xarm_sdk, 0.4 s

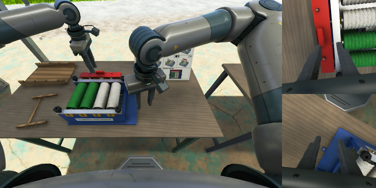R 375 -13 183, 0 0 -100, -34 94 0, 40. L 607 272 193, 0 0 -100, -100 -5 0, 36. Base. Head 0 52. Camera 132 1 570, 61 0 -79, 0 -100 0
right.set_servo_cartesian([374.5, -12.9, 183.4, -179.9, -0.3, -160.3])
right.set_gripper_position(264)
left.set_servo_cartesian([607.1, 271.6, 193.2, -179.7, -0.1, -87.0])
left.set_gripper_position(239)
base.move(0.0, 0.0, 0.0)
head.move(0.1, 52.1)

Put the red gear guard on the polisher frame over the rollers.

right.set_servo_cartesian([373.9, -12.2, 183.6, -179.9, -0.3, -160.3])
left.set_servo_cartesian([525.9, 345.8, 227.1, -180.0, -0.2, -76.0])
base.move(0.0, 0.1, 0.0)
head.move(0.2, 52.1)
